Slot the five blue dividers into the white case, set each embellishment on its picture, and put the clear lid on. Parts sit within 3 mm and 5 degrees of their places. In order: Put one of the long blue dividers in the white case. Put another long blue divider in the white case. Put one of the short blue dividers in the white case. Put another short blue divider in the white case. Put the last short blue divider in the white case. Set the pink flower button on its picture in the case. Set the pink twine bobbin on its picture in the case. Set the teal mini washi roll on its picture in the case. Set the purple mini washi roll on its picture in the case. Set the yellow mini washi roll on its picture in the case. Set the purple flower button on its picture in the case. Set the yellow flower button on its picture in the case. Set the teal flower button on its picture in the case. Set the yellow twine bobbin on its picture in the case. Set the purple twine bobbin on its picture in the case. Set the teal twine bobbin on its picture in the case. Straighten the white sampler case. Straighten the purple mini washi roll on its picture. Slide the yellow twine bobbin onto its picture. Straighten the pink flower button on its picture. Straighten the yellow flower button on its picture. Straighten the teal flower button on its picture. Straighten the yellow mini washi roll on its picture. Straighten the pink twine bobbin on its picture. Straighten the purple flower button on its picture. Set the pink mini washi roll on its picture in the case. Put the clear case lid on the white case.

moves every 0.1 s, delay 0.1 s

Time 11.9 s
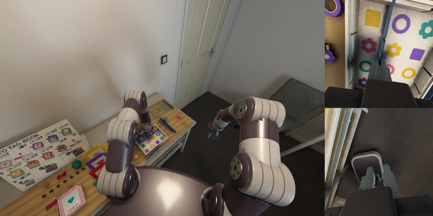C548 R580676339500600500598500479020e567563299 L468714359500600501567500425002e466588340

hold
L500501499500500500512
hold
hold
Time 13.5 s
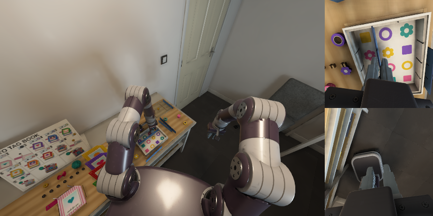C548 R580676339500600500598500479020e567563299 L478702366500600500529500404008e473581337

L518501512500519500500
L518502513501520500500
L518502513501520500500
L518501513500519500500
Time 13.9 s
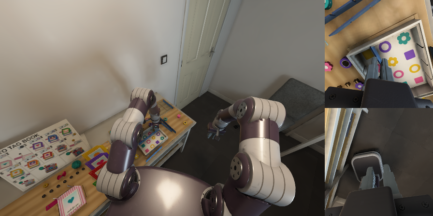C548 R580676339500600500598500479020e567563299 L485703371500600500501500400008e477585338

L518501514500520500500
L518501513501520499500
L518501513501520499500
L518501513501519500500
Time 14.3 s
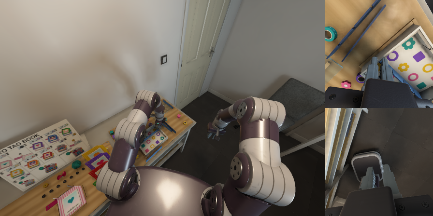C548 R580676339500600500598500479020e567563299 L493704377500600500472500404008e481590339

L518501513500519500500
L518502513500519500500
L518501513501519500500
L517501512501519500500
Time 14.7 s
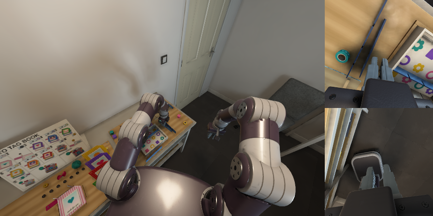C548 R580676339500600500598500479020e567563299 L500705383500600500449499414008e484594340

L516501511500518499500
L513501509500515499500
L509500506501510500500
L504499503501505500500
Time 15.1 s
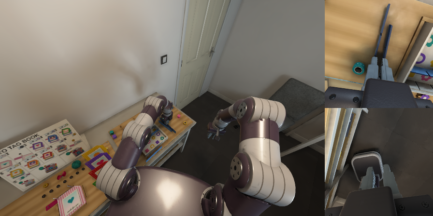C548 R580676339500600500598500479020e567563299 L507705388500600499429500430008e487600340

L501499501
hold
hold
hold
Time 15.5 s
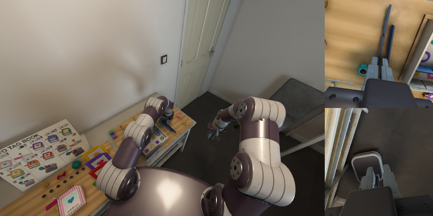C548 R580676339500600500598500479020e567563299 L508706389500600500426500433008e488602340

L499507498
L499516498
L499520498
L499518500
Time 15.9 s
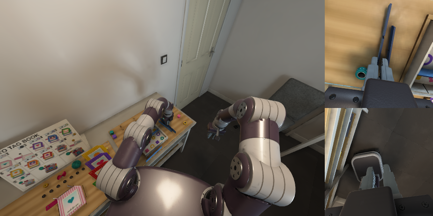C548 R580676339500600500598500479020e567563299 L508710389500600500426500433008e488604341

L499512499
L499505499
L500501499
hold
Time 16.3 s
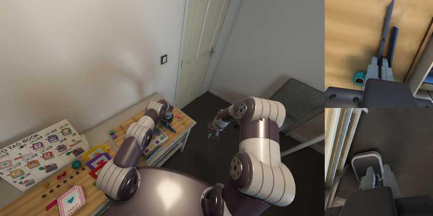C548 R580676339500600500598500479020e567563299 L508715389500600500426500433008e488610341

hold
L499499499500500500491
hold
hold
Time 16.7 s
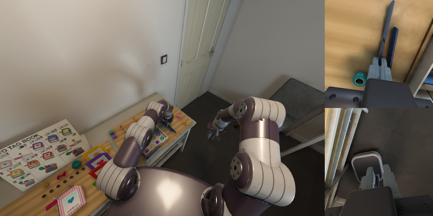C548 R580676339500600500598500479020e567563299 L508715389500600500426500433002e488610341

hold
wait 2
L500492499
L500484499
L499473499500499500500
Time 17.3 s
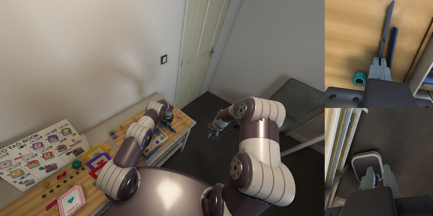C548 R580676339500600500598500479020e567563299 L508713389500600500426500433002e488607341

L499466499500496500500
L499472498500490500500
L498484497499484500500
L497491497499481500500
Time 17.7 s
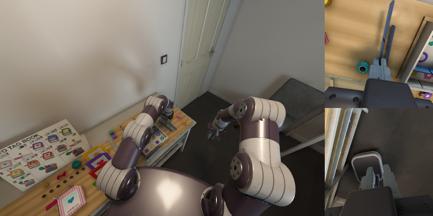C548 R580676339500600500598500479020e567563299 L508702388500600500433500426002e488598340

L497493497500480500500
L497494496500480500500
L496494494500480500500
L495496493500480500500
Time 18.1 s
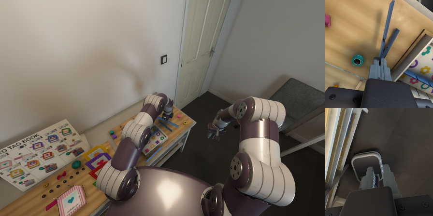C548 R580676339500600500598500479020e567563299 L507699387500600500458500409002e487594339

L495497493500481500500
L495498493499481500500
L495499493499480499500
L494500493500480499500
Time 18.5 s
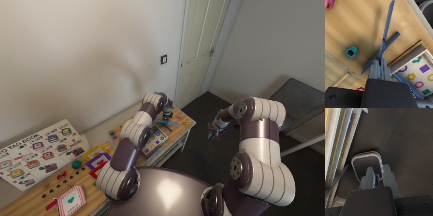C548 R580676339500600500598500479020e567563299 L505699385500600500485500401002e486592338

L494499493500480500500
L495499493500480500500
L495500493500481500500
L495500493500481500500
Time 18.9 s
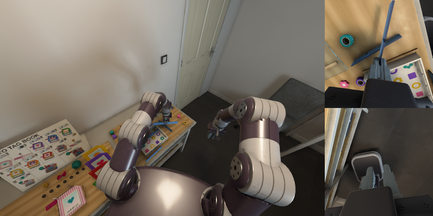C548 R580676339500600500598500479020e567563299 L503699382500600500515500401002e485590338

L494499493500480500500
L494500493500480500500
L495500493500481500500
L495500493500480500500
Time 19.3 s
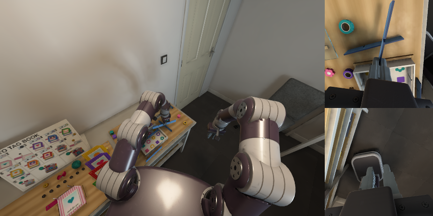C548 R580676339500600500598500479020e567563299 L501699380500600500539500408002e485588337

L495499493500480500500
L495499493500481500500
L495500494500481499500
L494500493499480499500
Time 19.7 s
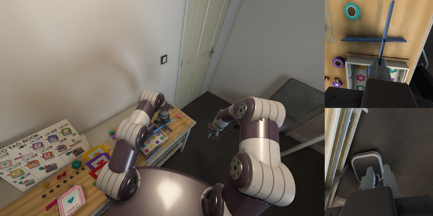C548 R580676339500600500598500479020e567563299 L499699377500600501564501423002e484587337

L495499493499480500500
L495499493500480500500
L495500493500481500500
L495500493500481500500
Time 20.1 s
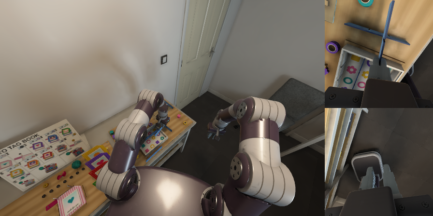C548 R580676339500600500598500479020e567563299 L497699374500600500585500448002e483585336

L495500493500481500500
L495500493500480500500
L495500493500480500500
L494500493500480500500
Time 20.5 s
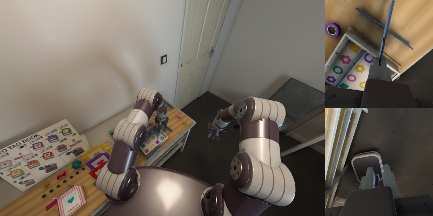C548 R580676339500600500598500479020e567563299 L495700372500600500596500471002e482584336

L494499493500480499500
L495499493500481499500
L495500493500480500500
L495500493500480500500
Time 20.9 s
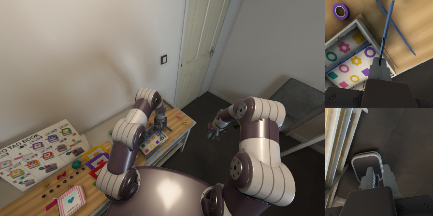C548 R580676339500600500598500479020e567563299 L493700369500600500600500503002e481582335

L495500493500480500500
L495500493500481500500
L495500493500481500500
L495499493500480500500
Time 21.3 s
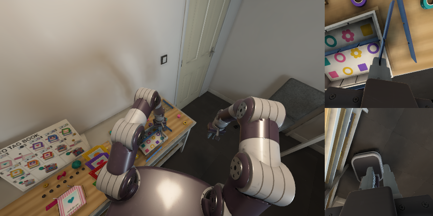C548 R580676339500600500598500479020e567563299 L491700367500600500595500532002e480581334

L495499493500480500500
L495500493500480499500
L494500493500480499500
L494500493500480500500
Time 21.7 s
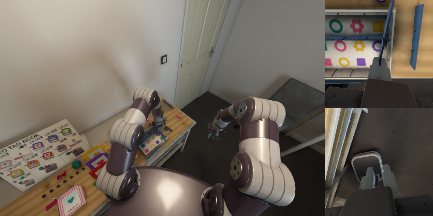C548 R580676339500600500598500479020e567563299 L489701364500600500581500558002e479580334

L495500493500480500500
L495500493499480500500
L495500493500481500500
L495500493500481500500
